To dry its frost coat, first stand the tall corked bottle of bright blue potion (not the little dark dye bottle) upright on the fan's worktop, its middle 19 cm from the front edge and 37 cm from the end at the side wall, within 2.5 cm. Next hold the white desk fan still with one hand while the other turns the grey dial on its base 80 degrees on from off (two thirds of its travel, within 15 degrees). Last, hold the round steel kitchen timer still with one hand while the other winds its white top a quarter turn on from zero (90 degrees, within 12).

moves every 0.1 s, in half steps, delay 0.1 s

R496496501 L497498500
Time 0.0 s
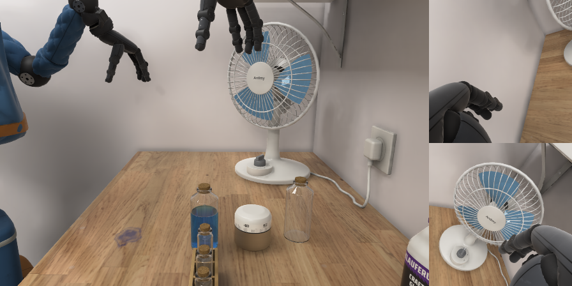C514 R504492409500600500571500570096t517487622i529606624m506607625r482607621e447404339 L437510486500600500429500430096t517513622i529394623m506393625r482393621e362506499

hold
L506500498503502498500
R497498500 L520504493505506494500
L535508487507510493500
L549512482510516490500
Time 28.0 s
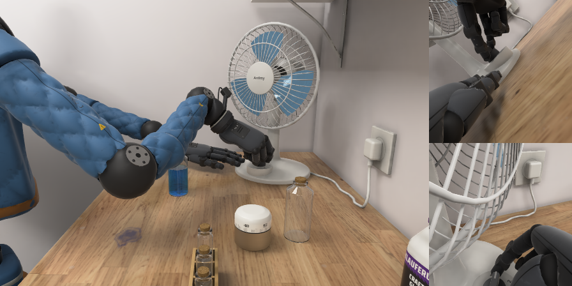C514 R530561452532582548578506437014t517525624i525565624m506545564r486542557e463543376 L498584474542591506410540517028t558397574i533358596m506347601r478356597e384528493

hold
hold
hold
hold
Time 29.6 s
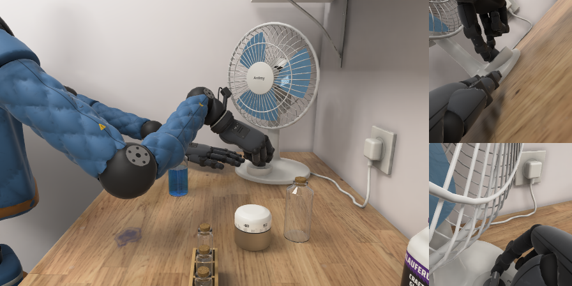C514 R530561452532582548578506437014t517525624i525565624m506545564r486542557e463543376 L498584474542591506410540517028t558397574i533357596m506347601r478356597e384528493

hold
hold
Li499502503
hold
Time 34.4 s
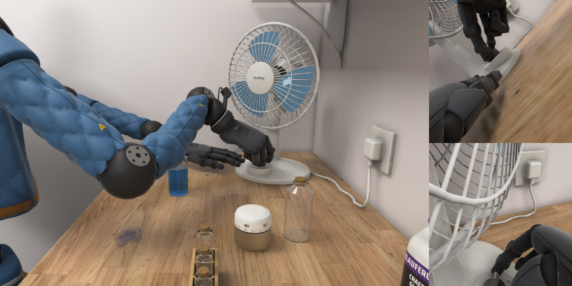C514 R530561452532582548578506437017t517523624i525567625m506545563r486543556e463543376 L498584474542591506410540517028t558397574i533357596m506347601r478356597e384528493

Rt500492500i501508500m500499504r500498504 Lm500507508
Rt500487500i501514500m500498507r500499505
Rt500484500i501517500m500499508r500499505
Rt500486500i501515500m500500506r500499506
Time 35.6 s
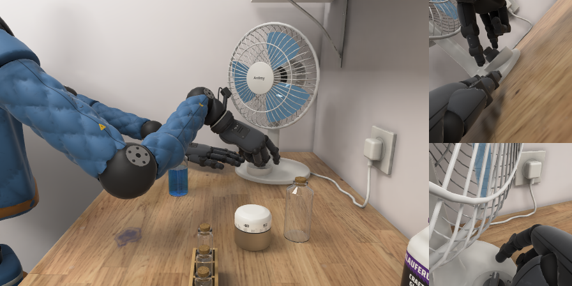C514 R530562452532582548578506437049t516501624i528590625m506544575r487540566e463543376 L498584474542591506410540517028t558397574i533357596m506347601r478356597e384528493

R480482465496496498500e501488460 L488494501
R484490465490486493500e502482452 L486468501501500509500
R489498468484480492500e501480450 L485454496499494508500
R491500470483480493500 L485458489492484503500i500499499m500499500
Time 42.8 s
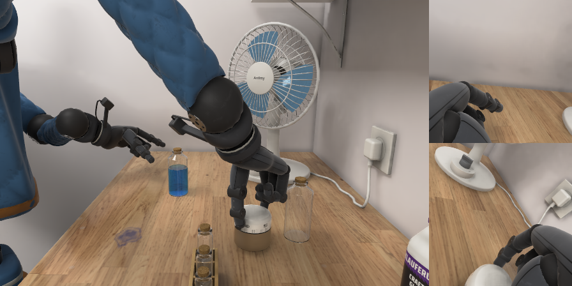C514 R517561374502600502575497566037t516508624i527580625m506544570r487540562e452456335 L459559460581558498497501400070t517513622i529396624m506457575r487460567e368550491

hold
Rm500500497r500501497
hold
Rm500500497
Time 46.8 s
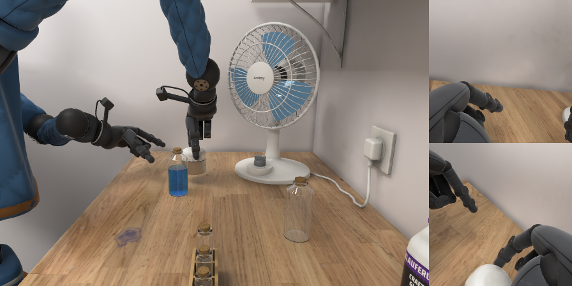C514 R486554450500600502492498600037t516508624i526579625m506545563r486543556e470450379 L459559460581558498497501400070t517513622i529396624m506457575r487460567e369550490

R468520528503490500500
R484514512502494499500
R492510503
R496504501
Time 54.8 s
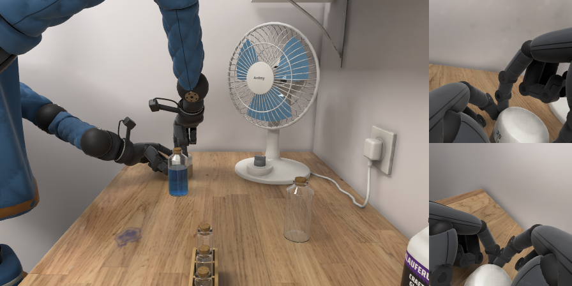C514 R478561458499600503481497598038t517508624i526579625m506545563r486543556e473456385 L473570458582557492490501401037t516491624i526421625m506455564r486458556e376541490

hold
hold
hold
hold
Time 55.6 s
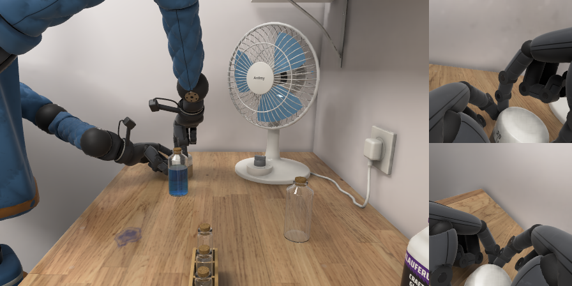C514 R478561458499600503481497598038t517508624i526579625m506545563r486543556e473456385 L473570458582557492490501401037t516491624i526421625m506455564r486458556e376541490

R497498500500510500500
R497498500500522500500
R497498500500532500500
R499498498500536500500
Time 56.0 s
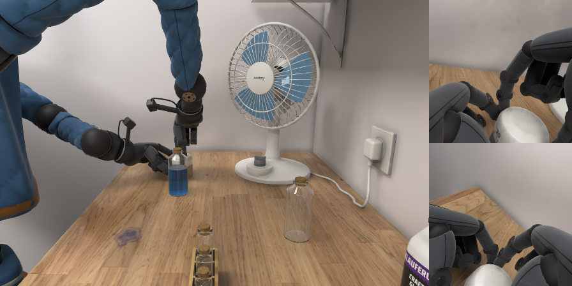C514 R478561458499600503489497599038t516508624i526579625m506545563r486543556e473455384 L473570458582557492490501401037t516491624i526421625m506455564r486458556e376541490

R498498497500536500500
R496498498499536498500
R496498498499538498500
R497498500500538500500e503508498
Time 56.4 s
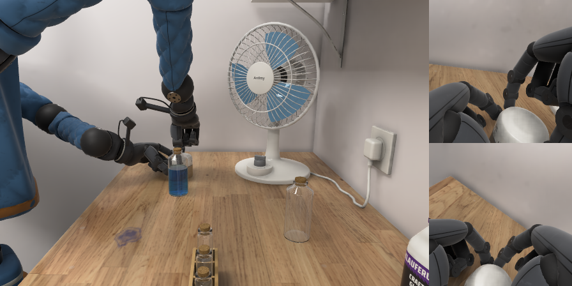C514 R478561458500600503517497599038t516508624i526579625m506545563r486543556e473456381 L473570458582557492490501401037t516491624i526421625m506455563r486458556e376541490

R496498498500536500500
R496498498500536500500
R496498498500538500500
R496498498500538500500
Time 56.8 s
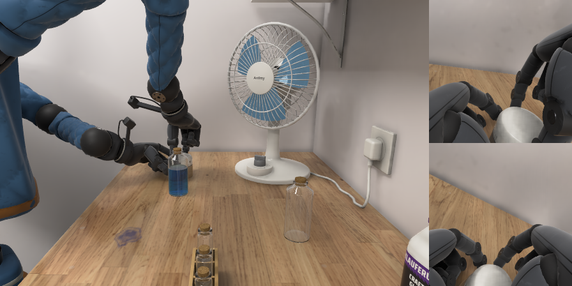C514 R479561457501600503544497590038t516508624i526579625m506545563r486543556e474458379 L473570458582557492490501401037t516491624i526421625m506455564r486458556e376542490

R496498498499536498500
R496498498499536498500
R496498498500536500500 Lt503484498
R496498498500536500500
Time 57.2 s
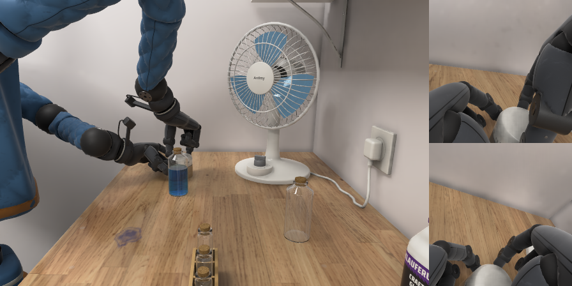C514 R479561457502600502567497574038t516508624i526579625m506545563r486543556e475460382 L473570458582557492490501401037t516491624i526421625m506455564r486458556e376542490

R494498499500536500500
R494498499498538501500e508516524
R494498499498538501500
R496498498500536500500
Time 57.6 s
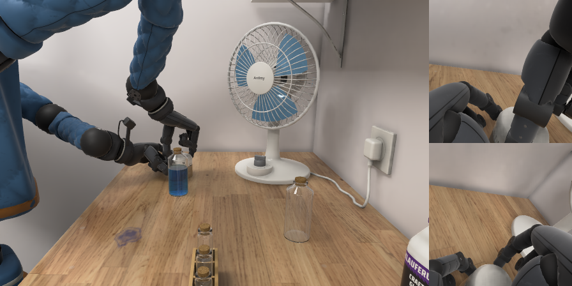C514 R478560457502600502585497553037t516508624i527579625m506545563r486543556e476462386 L473570458582557492490501401037t516491623i526421625m506455564r486458556e376541490

R496498498500534500500
R494498499500532500500
R496498501500528500500
R496498501498524501500
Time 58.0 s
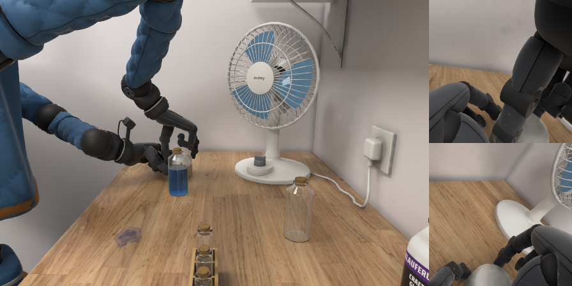C514 R478561456503600502596497528037t516508624i527580625m506545563r486543556e477464393 L473570458582557492490501401037t516491623i526421625m506455564r486458556e376541490

R496498501498514501500t504516499
hold
hold
R497498500
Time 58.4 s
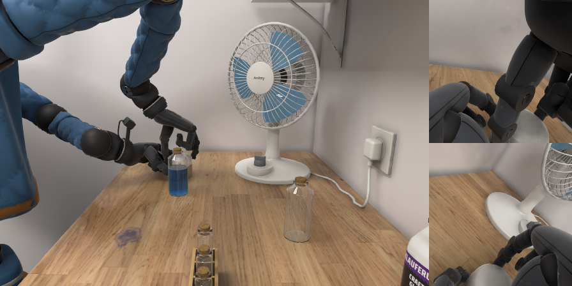C514 R478561456503600501598497517037t516508624i527580625m506545563r486543556e476464396 L473570458582557492490501401037t516491623i526421625m506455564r486458556e376541490

hold
hold
hold
hold
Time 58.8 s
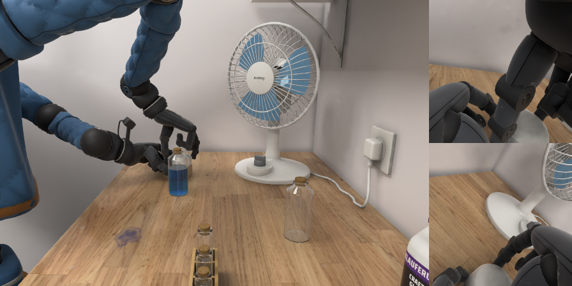C514 R478561456502600501598497518038t517508624i527580625m506545563r486543556e476464396 L473570458582557492490501401037t516491623i526421625m506455564r486458556e376541490

hold
hold
hold
hold
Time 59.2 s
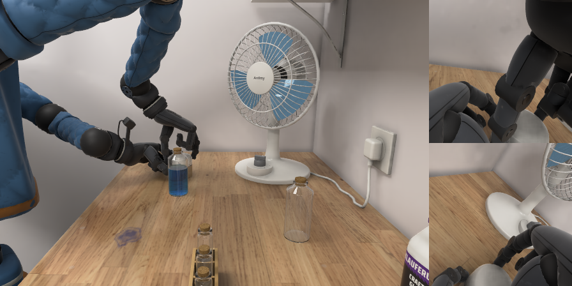C514 R478561456502600501598497518038t517508624i527580625m506545563r486543556e476464396 L473570458582557492490501401037t516491623i526421625m506455564r486458556e376541490

hold
hold
hold
hold
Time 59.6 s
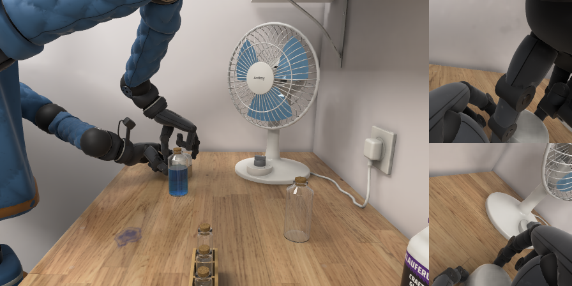C514 R478561456502600501598497518038t517508624i527580625m506545563r486543556e476464396 L473570458582557492490501401037t516491623i526421625m506455564r486458556e376541490

hold
hold
hold
hold
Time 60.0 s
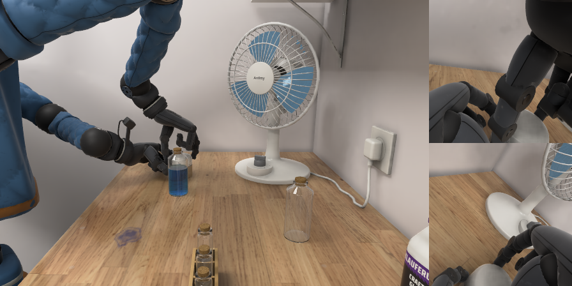C514 R478561456502600501598497518038t517508624i527580625m506545563r486543556e476464396 L473570458582557492490501401037t516491623i526421625m506455563r486458556e376541490

hold
hold
hold
hold
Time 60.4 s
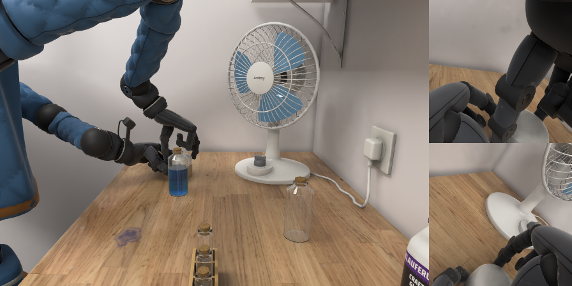C514 R478561456502600501598497518038t517508624i527580625m506545563r486543556e476464396 L473570458582557492490501401037t516491623i526421625m506455564r486458556e376541490

Lt502490500i499509499
Lt501498500i500502500
Lt500501500i500499500
Lt500501500i500499500
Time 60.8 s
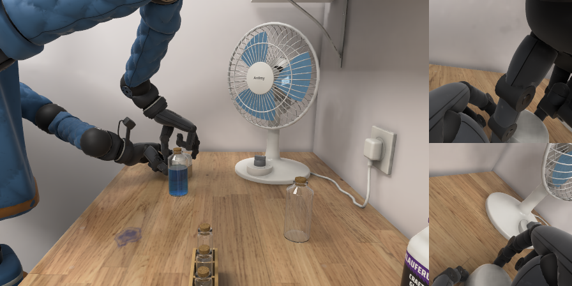C514 R478561456502600501598497518038t517508624i527580625m506545563r486543556e476464396 L473570458582557492490501401038t516492623i527420625m506455564r486458556e376541490

Lt500502500i500498500
Lt500502500i500498500
Lt501507500i501491500m500501503r500501503
Lt500511500i501487500m500500506r500502506
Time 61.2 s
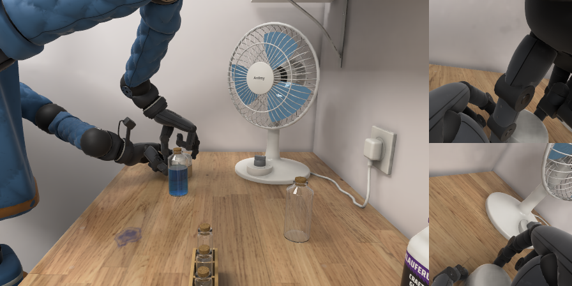C514 R478561456502600501598497518038t517508624i527580625m506545563r486543556e476464396 L473570458582557492490501401041t516494623i527418625m506455564r486458556e376541490

Lt500510500i501487500m500500506r500502507
Lt500505500m500500506r500501506
Lm500501505r500500504
Lm500501504
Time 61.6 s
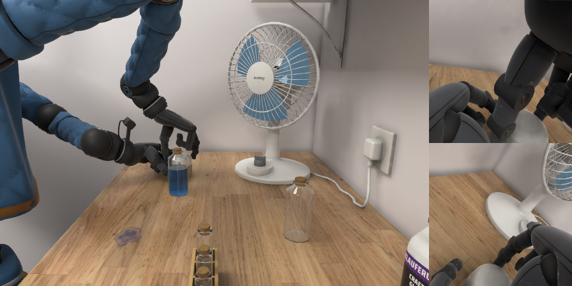C514 R478561456502600501598497518038t517508624i527580625m506545563r486543556e476464396 L473570458582557492490501401059t516505623i528403625m506455570r487460564e376541490

Lr500500502
Lr500500501
Lm500500501
hold
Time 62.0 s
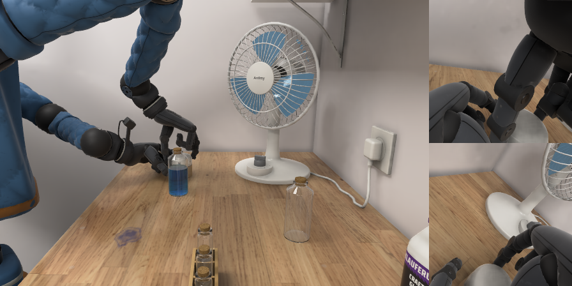C514 R478561456502600501598497518038t517508624i527580625m506545563r486543556e476464396 L473570458582557492490501401059t516505623i528403625m506457574r487460567e376541490

L493494500
L480490502e486514508
Rt501517499 L467482506e477524512
L456474507500498500500e478520518
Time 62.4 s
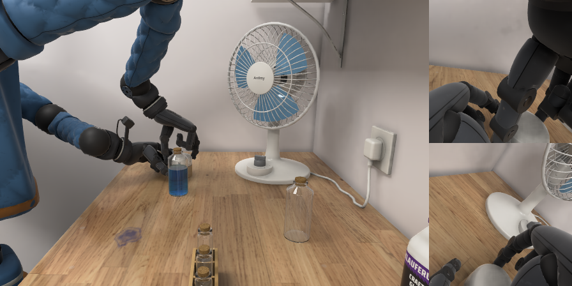C514 R478561456502600501598497518038t518508624i527579625m506545563r486543556e476464396 L472569459582557492490501401059t516505623i528403625m506457575r487460567e375543491

R500490497500502500500 L455464506500496500500e487508519
R513468491500506500500 L457458502500492500500e495502514
R529448479500512500500 L461458501500490500500
R548442460500522500500t503516498i499485497 L470466499500492500500
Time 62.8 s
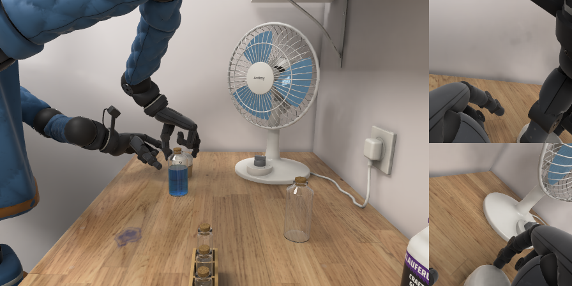C514 R479558456502600501599497516033t517511624i526576625m506545563r486543556e476462394 L463563460582557495493501400059t516505623i528403625m506457575r487460567e372545494

R561446444499530498500t500509498i499491498m500500501r500499501 L480476500
R565456433499532498500t499508499i499492499
R554468434499530498500t498496502i500505503m500499512r500497511 L496496501
R527482463t499499502i501504503
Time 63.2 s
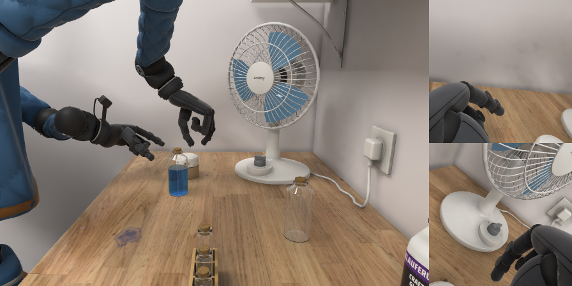C514 R492547444503600500600497496007t518528622i525558622m506545564r486542557e474458379 L458558460582557497496501400059t516505623i528403625m506457575r487460567e371545495

Rt499501501i500502502
Rt500506500i500497500
R497496500500500500500t500506500i500496500
Rt500505500i500496500
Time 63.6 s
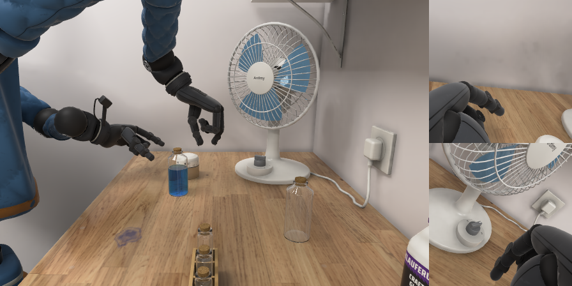C514 R496545439503600500599497489007t517529624i525561625m506544575r487540567e474458375 L458558460582557498496501400059t516505623i528403625m506457575r487460567e371545495

Rt500505500i500496500
Rt500504500i500495500
Rt500504500i500495500
Rt500505500i500495500
